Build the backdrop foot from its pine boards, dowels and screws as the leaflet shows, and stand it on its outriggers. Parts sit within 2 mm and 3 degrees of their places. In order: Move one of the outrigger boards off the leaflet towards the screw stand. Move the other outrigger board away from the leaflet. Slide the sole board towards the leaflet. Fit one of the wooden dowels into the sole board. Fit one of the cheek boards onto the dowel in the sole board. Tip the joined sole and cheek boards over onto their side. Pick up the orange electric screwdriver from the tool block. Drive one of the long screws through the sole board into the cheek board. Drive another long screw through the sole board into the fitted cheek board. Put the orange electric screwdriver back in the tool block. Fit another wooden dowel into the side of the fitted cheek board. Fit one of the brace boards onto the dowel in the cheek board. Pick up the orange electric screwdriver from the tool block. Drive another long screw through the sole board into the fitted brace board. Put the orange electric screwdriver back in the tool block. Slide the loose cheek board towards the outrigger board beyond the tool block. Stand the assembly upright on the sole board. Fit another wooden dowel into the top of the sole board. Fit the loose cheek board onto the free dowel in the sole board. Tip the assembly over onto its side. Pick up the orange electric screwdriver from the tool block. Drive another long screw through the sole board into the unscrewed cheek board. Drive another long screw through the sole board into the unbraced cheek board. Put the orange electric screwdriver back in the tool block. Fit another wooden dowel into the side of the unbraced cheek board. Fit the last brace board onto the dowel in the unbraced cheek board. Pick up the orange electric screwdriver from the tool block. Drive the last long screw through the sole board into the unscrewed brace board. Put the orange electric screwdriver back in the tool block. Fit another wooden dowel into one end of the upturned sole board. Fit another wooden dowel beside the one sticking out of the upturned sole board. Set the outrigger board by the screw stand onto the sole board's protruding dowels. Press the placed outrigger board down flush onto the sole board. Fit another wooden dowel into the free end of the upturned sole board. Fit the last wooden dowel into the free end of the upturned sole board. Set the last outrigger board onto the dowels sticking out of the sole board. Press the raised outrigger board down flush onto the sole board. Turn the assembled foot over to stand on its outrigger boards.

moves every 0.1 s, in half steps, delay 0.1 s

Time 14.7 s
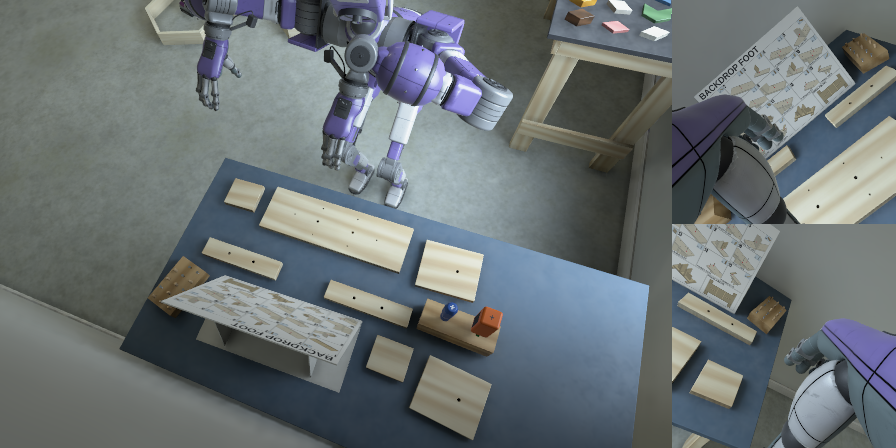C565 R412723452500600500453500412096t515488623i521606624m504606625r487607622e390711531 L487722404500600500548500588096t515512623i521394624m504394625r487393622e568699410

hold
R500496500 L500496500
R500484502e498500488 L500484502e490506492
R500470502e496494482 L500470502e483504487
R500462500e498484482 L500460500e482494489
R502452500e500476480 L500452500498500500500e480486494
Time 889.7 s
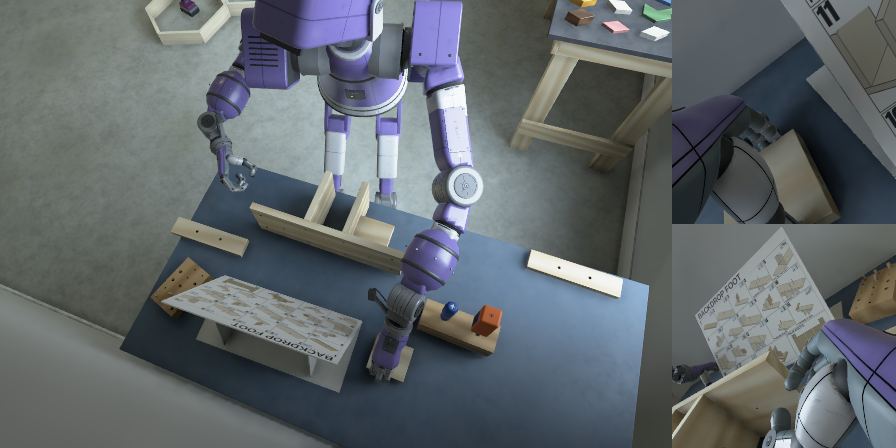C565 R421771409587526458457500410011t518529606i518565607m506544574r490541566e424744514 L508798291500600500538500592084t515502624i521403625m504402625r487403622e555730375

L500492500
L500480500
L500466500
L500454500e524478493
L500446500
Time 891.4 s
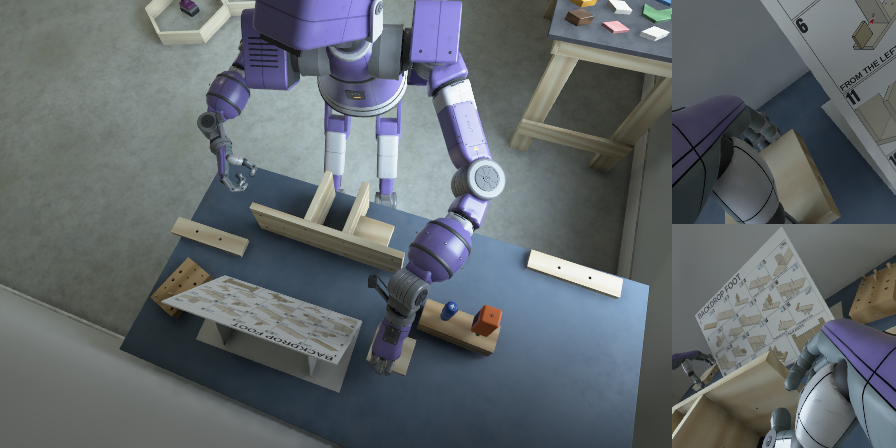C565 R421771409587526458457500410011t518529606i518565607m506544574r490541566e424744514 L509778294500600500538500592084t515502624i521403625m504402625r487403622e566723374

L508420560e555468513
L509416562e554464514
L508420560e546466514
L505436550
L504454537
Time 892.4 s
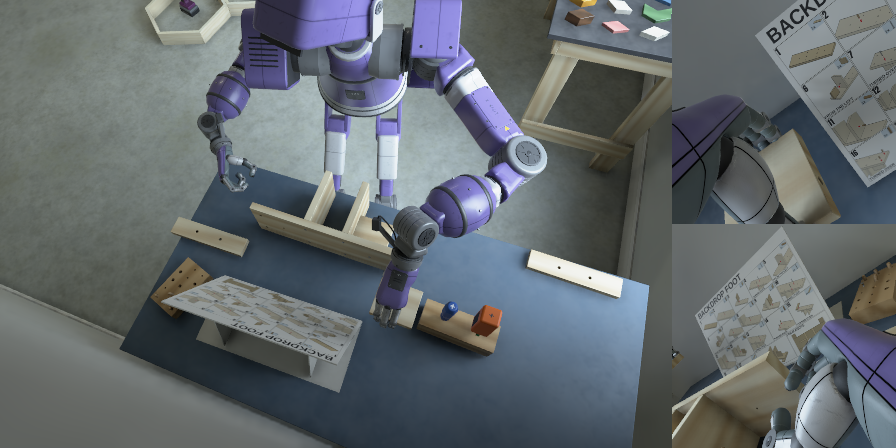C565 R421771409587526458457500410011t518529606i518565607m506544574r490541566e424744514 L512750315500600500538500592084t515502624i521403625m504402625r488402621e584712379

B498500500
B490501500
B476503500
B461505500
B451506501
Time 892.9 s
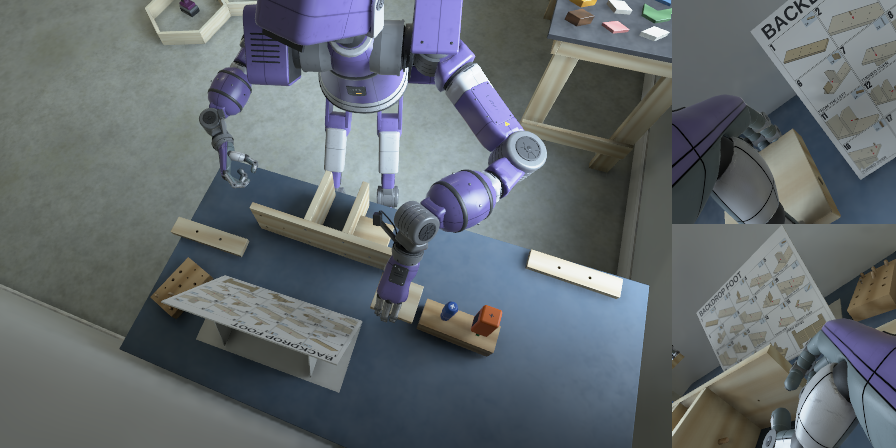C565 R423771417587526459457500410011t518529606i518565607m506544574r490541566e427744523 L514751324500600501538499592084t515502624i521403625m504402625r488402621e586712388

B446506501
B447506501
Lt501479501r500503500 B454506500
B466504500
L498502494500500500500 B480502500
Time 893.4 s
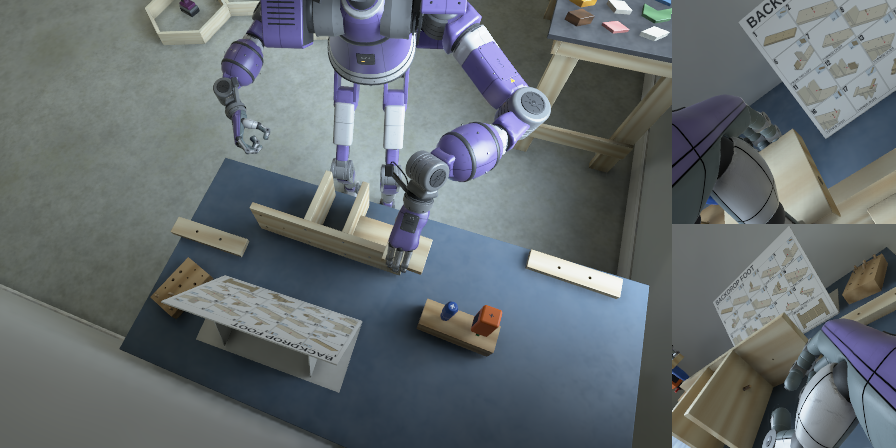C565 R430770444587526458457500410011t518529606i518565607m506544574r490541566e433744548 L521750351500600500538500592084t515502624i521403625m504402625r487403621e593712414

hold
hold
L499504496
hold
hold
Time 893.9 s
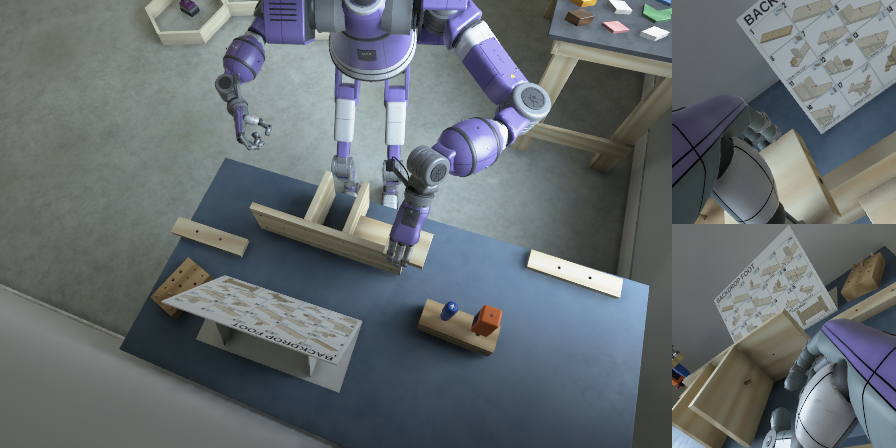C565 R430771444587526459457500410011t518529606i518565607m506544574r490541566e434744549 L521750351500600500538500592084t515502624i521403625m504402625r487403621e594712415

hold
hold
L497490499503496505500
L497478502507492514500
L492462503511488526500
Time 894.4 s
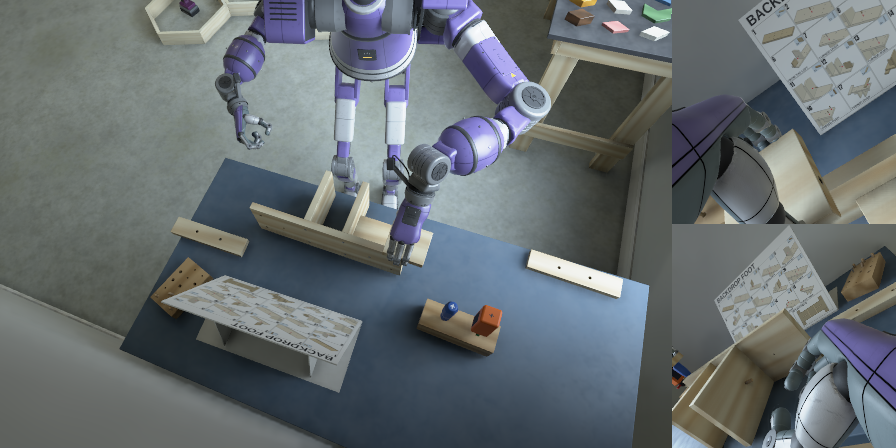C565 R430771445587526459457500410011t518529606i518565607m506544574r490541566e434744550 L521749351496600502536500593084t515502624i521403625m504402625r487403621e594712415

L491450504517482535500
L488442504519478538500
L488438504520478542500
L489440505520478542500
L489444505521476541500
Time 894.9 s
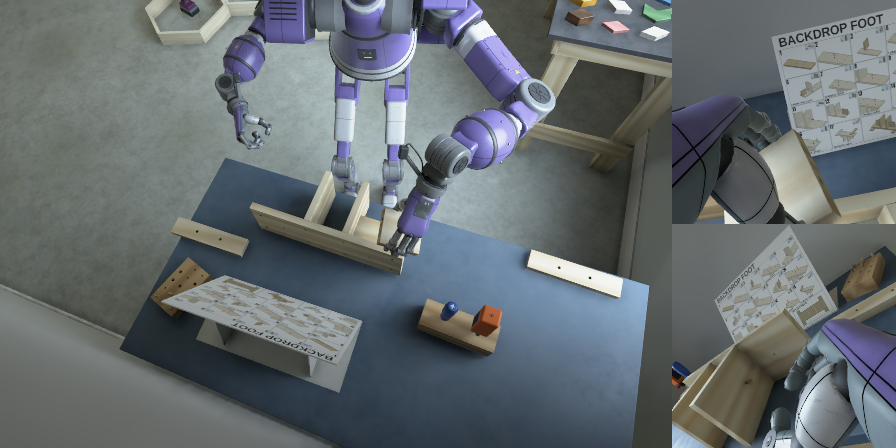C565 R430771445587526459457500410011t518529606i518565607m506544574r490541566e434744550 L516732353457589515518492598084t515502624i521403625m504402625r487403621e597711417

L487456506521476541500
L486468507520478542500e514510513
L486486507521478544500e518518519
L486498507521476544500
L484506509521476544500
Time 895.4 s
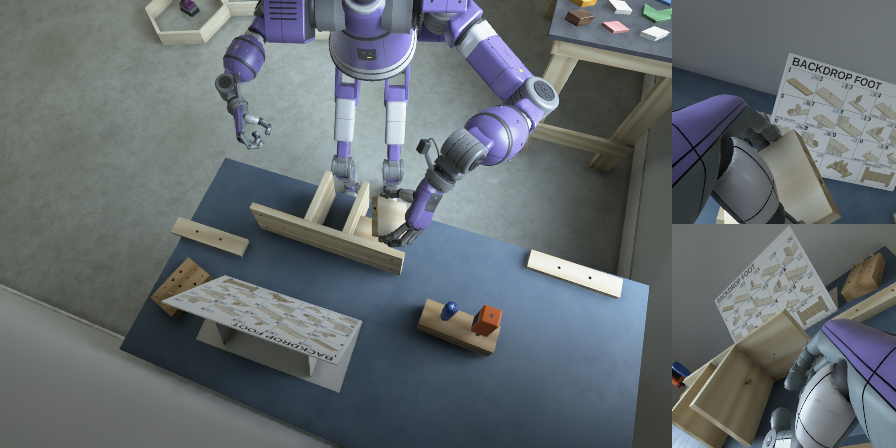C565 R431771445587526459457500410011t518529606i518565607m506544574r490541566e434744550 L511724355422561517502476597084t515502624i521403625m504402625r487403621e600716421

L483506507520478542500
L484506509520478542500
L482508510521476544500
L482508510521478544500
L482506510520478542500
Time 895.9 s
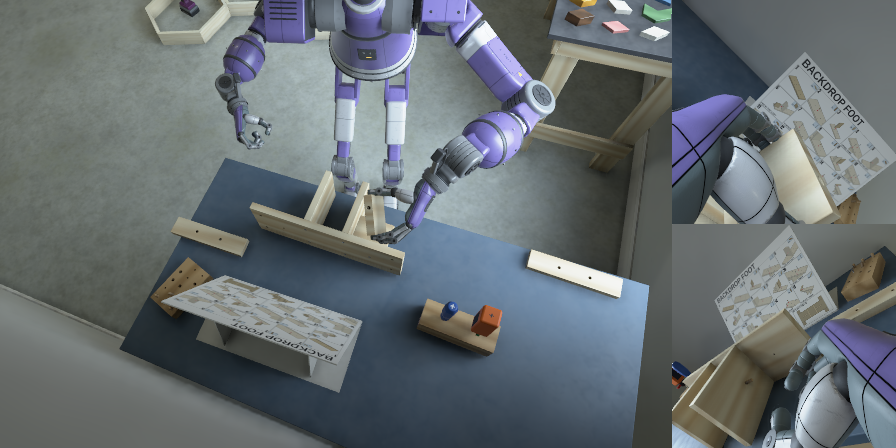C565 R430771445587526459457500410011t518529606i518565607m506544574r490541566e434744550 L505724357402521505495456590084t515502624i521403625m504402625r487403621e603726428

L481508511520476542500
L478510510521476544500
L478516510522478543500
L476522512522478543500
L476524512520476542500
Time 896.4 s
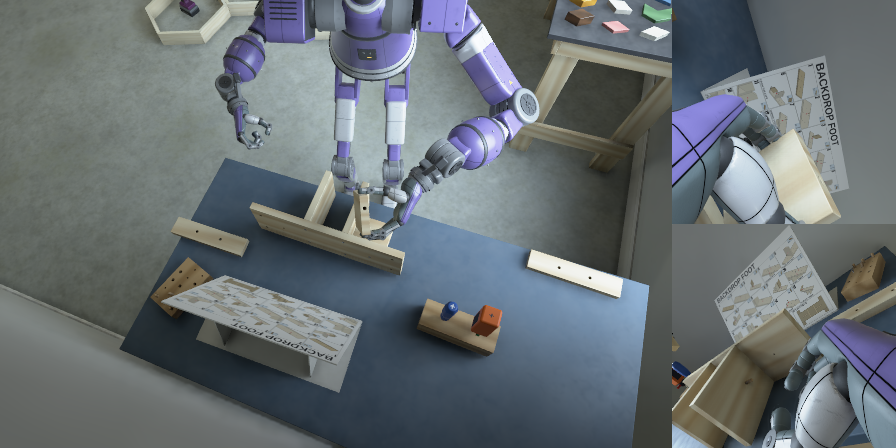C565 R430771445587526459457500410011t518529606i518565607m506544574r490541566e434744550 L500726359402485486498439579084t515502624i521403625m504402625r487403621e600738434

L478526510520476542500
L476526512520478542500e425586557
L480522509519480538500
L486518507515484529500e423558554
L489512505509490520500e433542544
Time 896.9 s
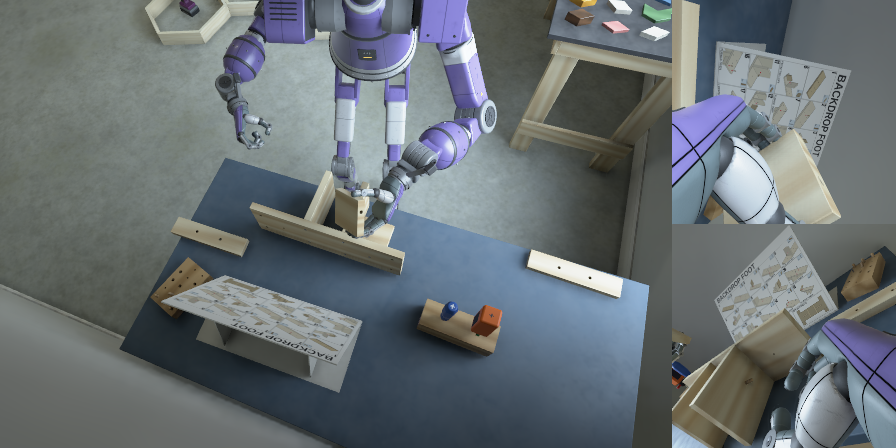C565 R430771445587526459457500410011t518529606i518565607m506544574r490541566e434744550 L495732361420455460509426567084t515502624i521403625m504402625r487403621e578764451

L494506502504494509500
L498502501
hold
hold
hold
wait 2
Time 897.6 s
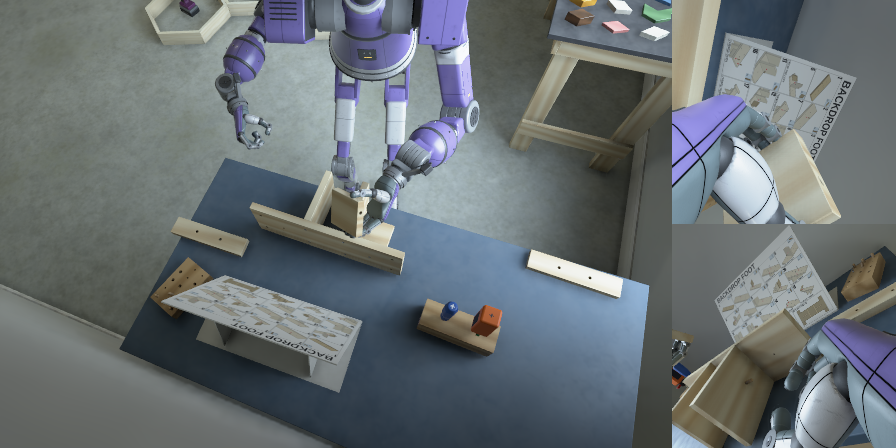C565 R430771445587526459457500410011t518529606i518565607m506544574r490541566e434744550 L494732362423452458510425566084t515502624i521403625m504402625r487403621e573767454

L497500499
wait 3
Rt500499501i500502503m500500501 Lt500479501i500515502m501504500r499504501
Rt500493509i499510511m499501509r500499505
Rt501479517i497524517m498514535r499501525
Rt500468516i502532514m498536547r498527550
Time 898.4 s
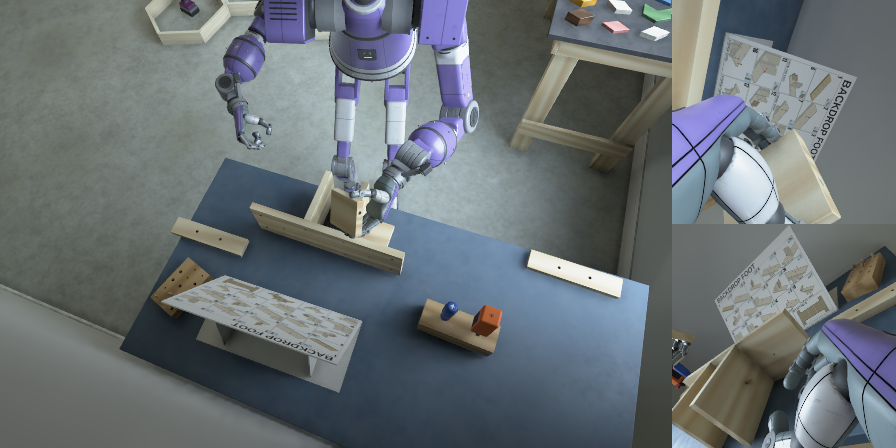C565 R430771445587526459457500410025t518521616i516577620m505545588r490539574e434744550 L494732361423452458510425566084t515502624i521404626m504402625r486403622e572767454

Rt498468507i504528504m499557538r497555550 Lr500503500
Ri503512500m500543517r498563528
Rt497490498i503505498m500526501r500537506
Ri502504499m500512499r500518497
Rr500507498
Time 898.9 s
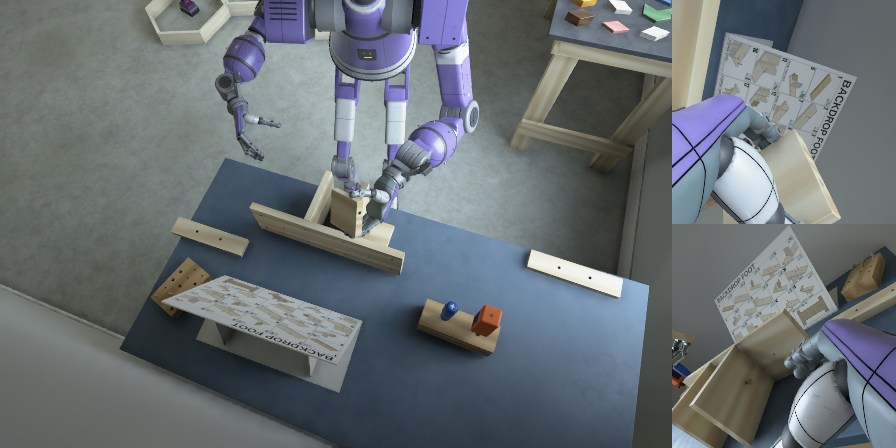C565 R430771445587526459457500410096t515488623i521605624m504603625r488602623e434744550 L494732361423452458510425566084t515502624i521404626m504402625r486403621e572767454

hold
hold
hold
R498492490505500494500t500511501i500495501m500494500r500494500
R494484477515500487500t500516501i500489501m500489500r500488500
R487472460526498477500t500515501i500488501m500488500r500488500
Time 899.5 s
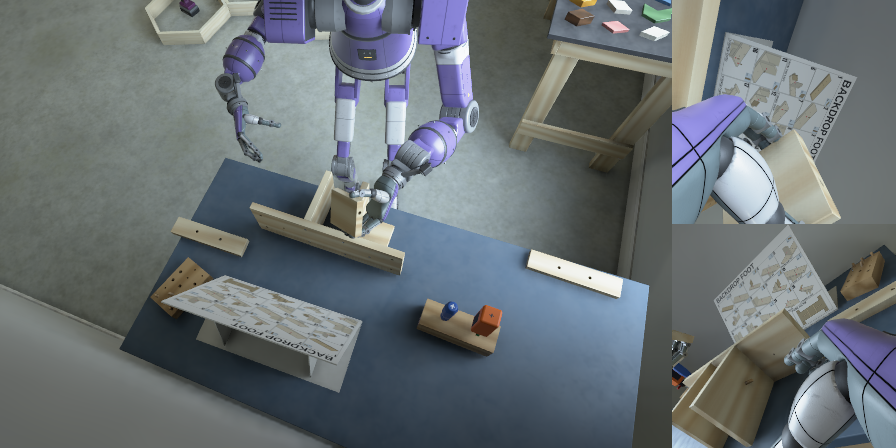C565 R430770444588525459457502410096t515490623i521604625m504605625r487605622e432744549 L494732362423452458510425566084t515502624i521404626m504402625r486403621e572767454

R482462447534498469500t500513500i500488500m500488500r500488500
R480456436538498464500t500513500i500489500m500488500r500488500 Lt502479501m499504500r501504500
R482454435540498463500t500512500i500489500m500488500r500488500
R481456438540498463500t500505500i500489500m500488500r500488500
R481456438541498462500t500503500i500495500m500495500r500495500e413440424
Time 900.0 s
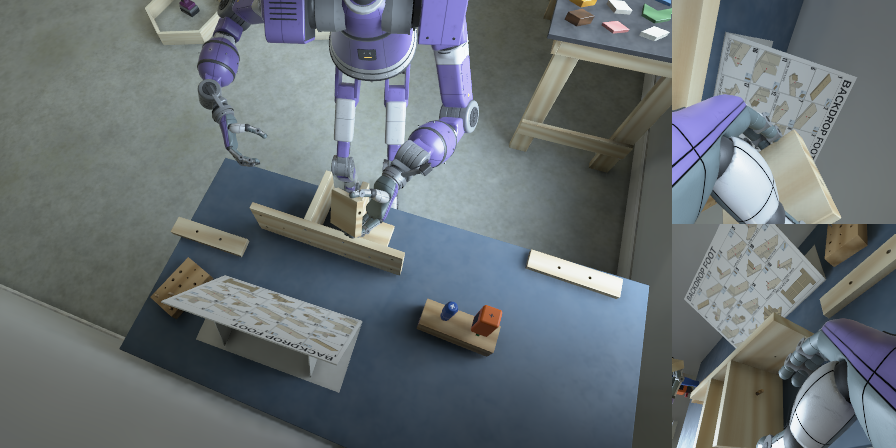C565 R426759430594510467466542416056t515513624i521585626m504585625r487585622e406733538 L494732361423452458510425566084t515502624i521404626m504403625r487403621e572767454

R482454435541498462500t500502500i500495500m500495500r500496500
R488456438543498463500t501512498i500493499m500497499
R507462444541498464500t500500501i500498500m500498500
R529470451540498463500t501509499i500494499m500496499
R552478456540498463500t500496501i500502501m500500501e476476434
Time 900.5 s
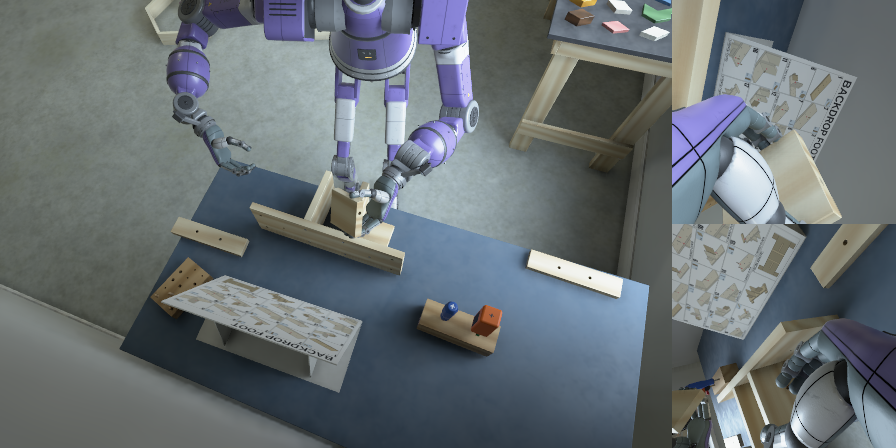C565 R424746412594486469493582443040t515520624i521575625m504576625r488577622e385715513 L494732361423452457510425566084t516502624i521404626m504403625r487403621e572767454

R569484462540500463500t500497500i500502500e488500445
R574486466541500464500e497520451
R572488467539498465500e505538451
R571496463538498464500e512554448
R572502457540498463500e521562442
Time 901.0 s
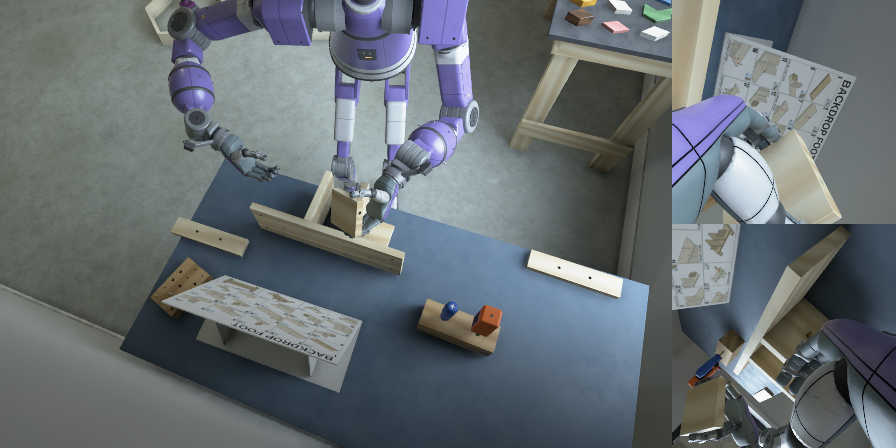C565 R440741402587468463523594473043t515518624i521576625m504576626r487577622e384719501 L494732361423452457510425566084t516502624i521404626m504403625r487403621e572767454

R577504454541496464500 Lt500479501i499514501m501503500r501504501
R575504453541496464500
R575506453541498464500
R575506453541498464500
R571506455539498465500
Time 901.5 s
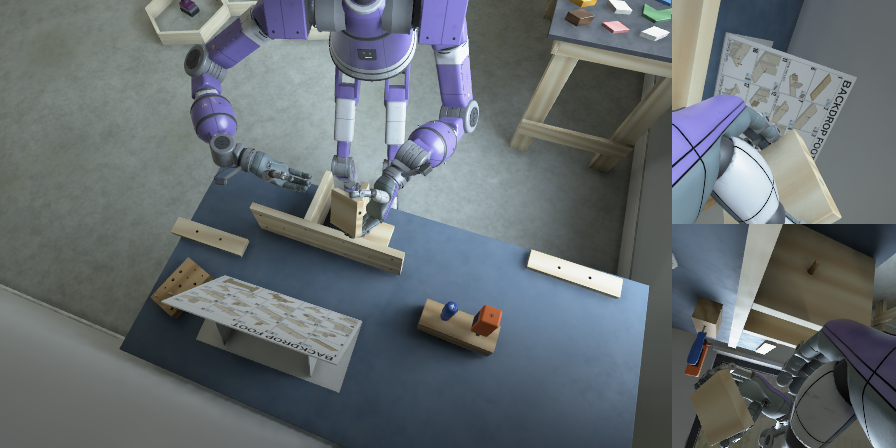C565 R461742389575456450555583510044t515517624i521576625m504576626r487577622e392735483 L494732361423452457510425566084t515502624i521404625m504403625r488403621e572767454

R570506457539498465500
R555504464531498471500
R537502477521500481500
R519500489510500490500
R505500497503500498500
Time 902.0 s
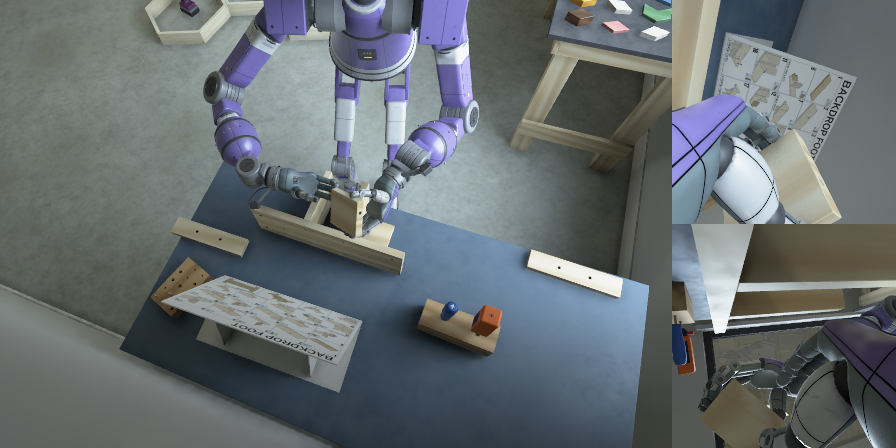C565 R477743378563454437575557533044t515517624i521576625m504576626r487577622e403745471 L494732361423452457510425566084t515502624i521404625m504403625r488403621e572767454

hold
hold
R505496497
R512492489
R521484481
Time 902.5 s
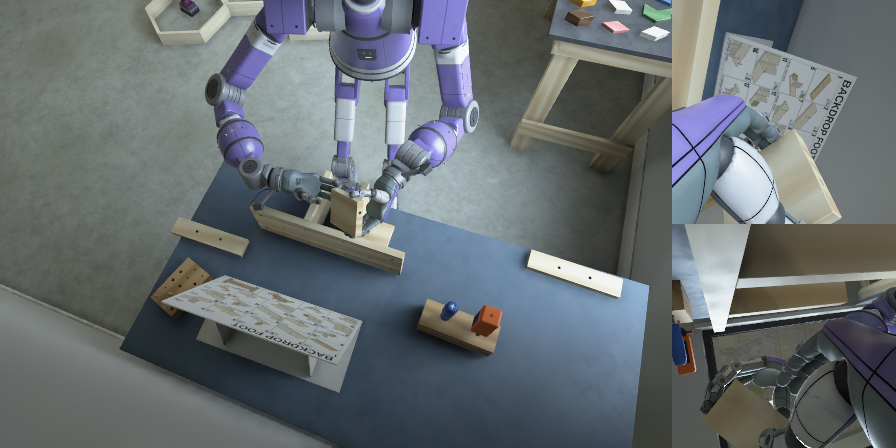C565 R479742376562454437576556534044t515517624i521576625m504576626r487577622e404746469 L494732361423452458510425566084t515502624i521404625m504403625r488403621e572767454

R527478472
R533476467499502498500
R533476467
R529478472
R525480476 Lm499504501r500503500
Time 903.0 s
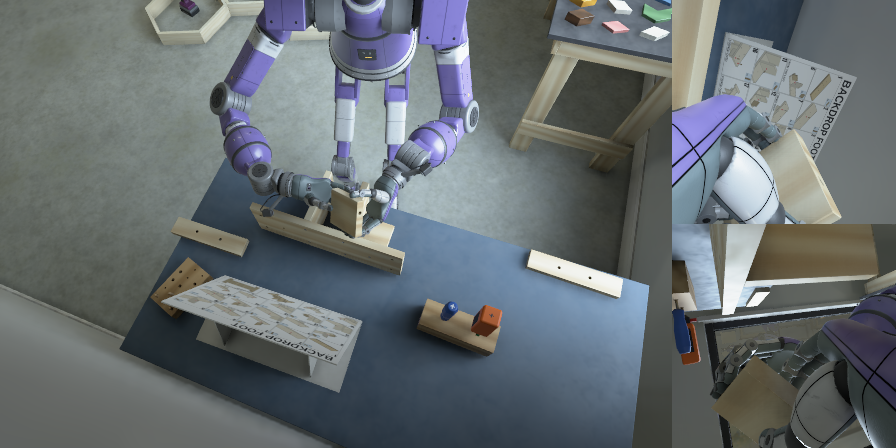C565 R487736368562453437576556533044t515517624i521576625m504576626r487577622e409745459 L494732361423452458510425566084t515502624i521404625m504403625r488403621e572767454

R517488483
R510494490
hold
R500498500
hold
R500500500
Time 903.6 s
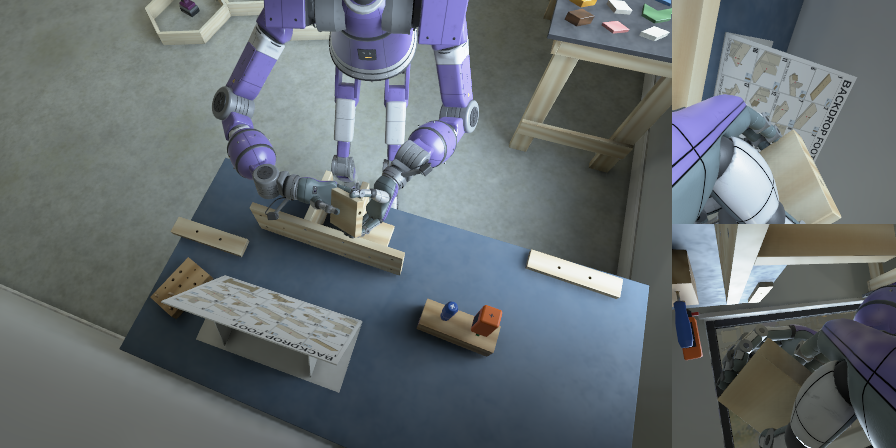C565 R489734365562453437576556533044t515517624i521576625m504576626r487577622e410745456 L494732361423452458510425566084t515502624i521404625m503403626r487403621e572767454

Rt500503500i500498500m500496499r500497500
Rt500509500i500492500m500491499r500492500
Rt500512500i500488500m500488500r500488500
Rt500511500i500488500m500488500r500488500
Rt500505500i500495500m500496500r500494500
Rt501513496i500493498m500497498r500494500
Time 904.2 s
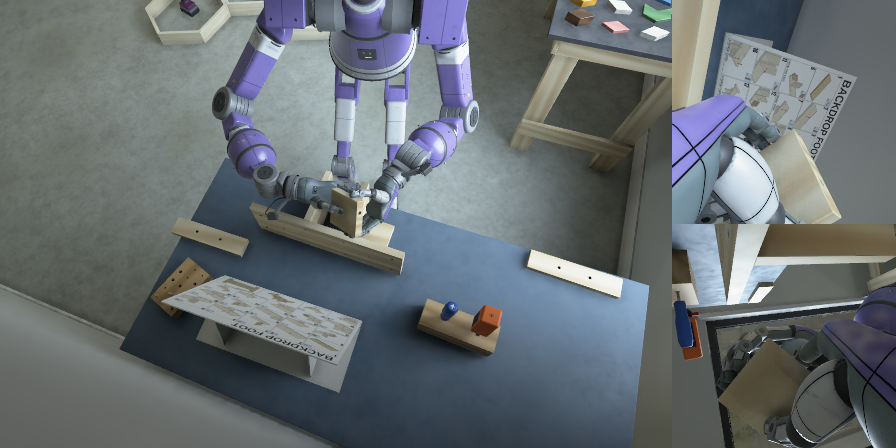C565 R489734365562453437576556533019t515530624i521564625m504563625r487564622e410744456 L494732361423452458510425566084t515502624i521404625m503403626r487403621e572767454

Rt503530487i499483493m500492496r500496500
Rt506545474i499473488m500486494
Rt507545472i499470486m500486494r500498500
Ri500469485m501485493r501491496
Rt507544472m501484493r501490496
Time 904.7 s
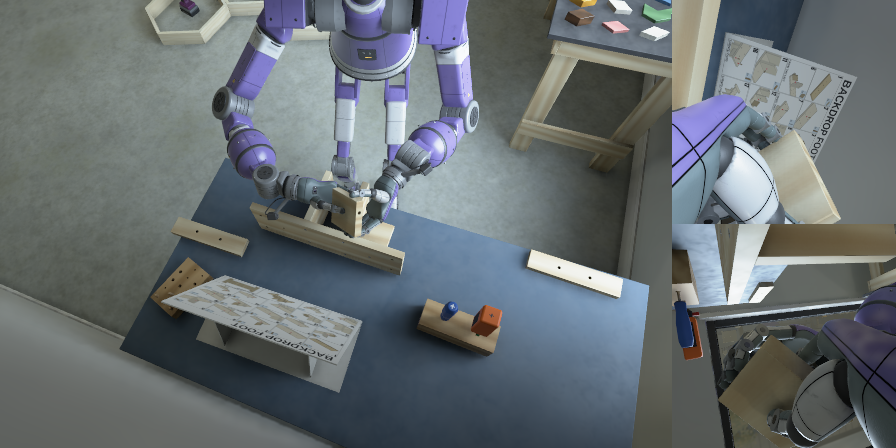C565 R489734365561453437576556533012t516535623i520563625m503562624r487560622e410744456 L494732362423452458510425566084t515502624i521404625m503403626r487403621e572767454

Ri500469485
Rt506542475i500471487m501486494r501493498
Rt505538479i500474489m502488495r501495498 Lt501484501i501510501m501502500
Rt504535482i500477490m501489496 Lt500495501i500504501m500501500r500501500
Rt503532484i500479491m500490496 Lt500501500i500499500m500499500r500499500
Rt502530486i499480492m500491496r500496498 Lt500501500r500499500
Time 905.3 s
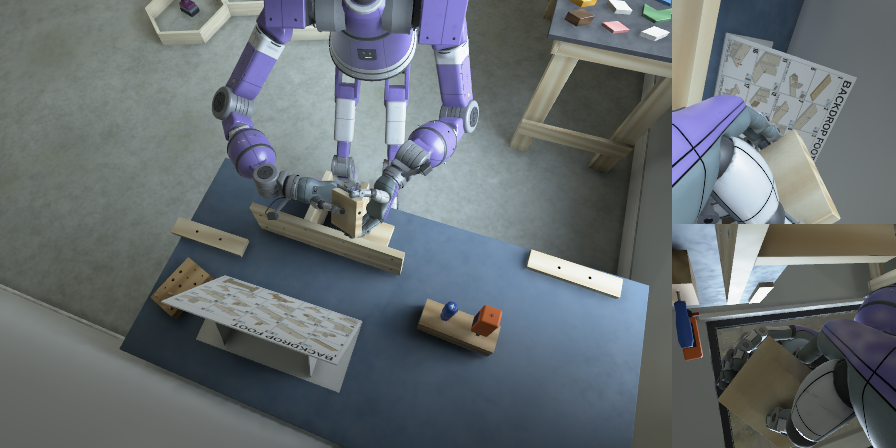C565 R490734366562453437576556533012t518534623i525562625m504560625r488559621e410744456 L494732361423453457510425566086t514503624i521402625m504401626r487402621e572767454

Rt499527488i496483494m501493497r500497499 Lt500502500i500499500m500498500r500498500
Rt499525490 Lt500502500i500498500m500498500r500498500
Rt499524490i498484494 Lt500506499i500496500m500494500r500493500
Lt501507499i500493499
Rt499525490 Li500495499m500496500r500495500
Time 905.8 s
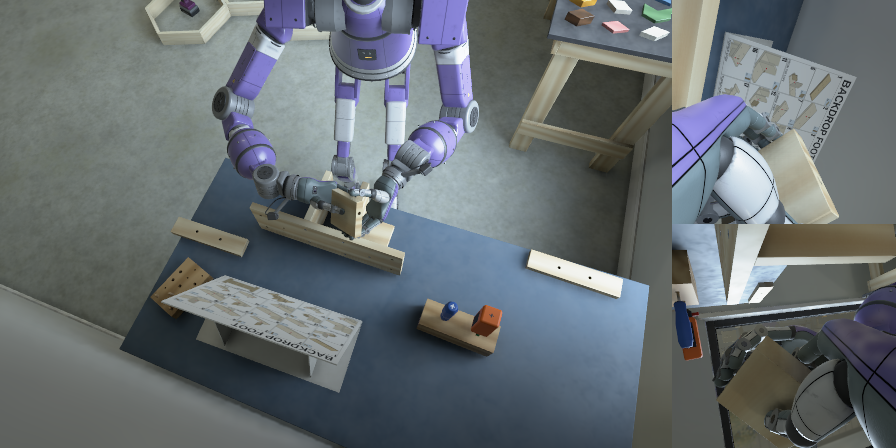C565 R489734365562453437576556533013t517533624i522562625m504561625r488559621e410745456 L494732361423452458510425566096t514509624i521396625m504396626r487395621e572767454

Rt500527489i498483493 Li500498499
Rt500529487i498481492m500492496
hold
Rt500530486m500491496
Rt501531485i499480492r500496499 Lm500499499
Rt501532485 L503500501
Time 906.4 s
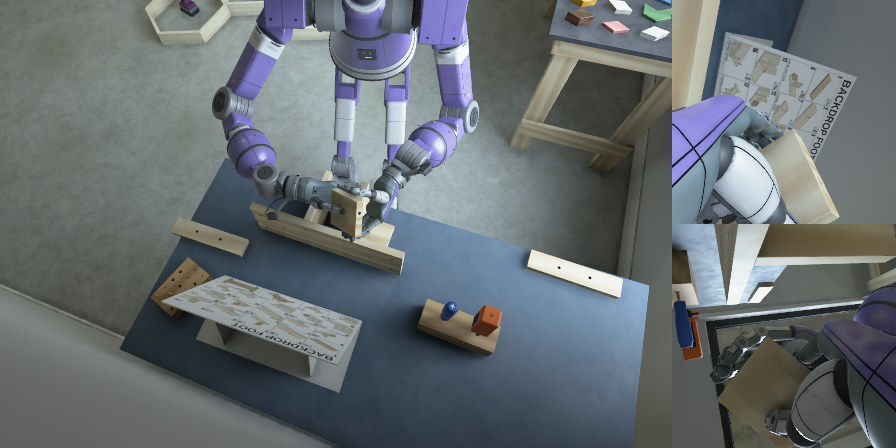C565 R489734365561453437576556533013t516533624i521562625m504560624r488559621e410745456 L494732361423452458510425566096t515512623i521394624m504394626r487393621e572767454

L508504504r500500501
Rr501495498 L516510509
Rt500530486i497481492m501491496 L527516515
L535522519
Rt500529487r500496498 L533520519
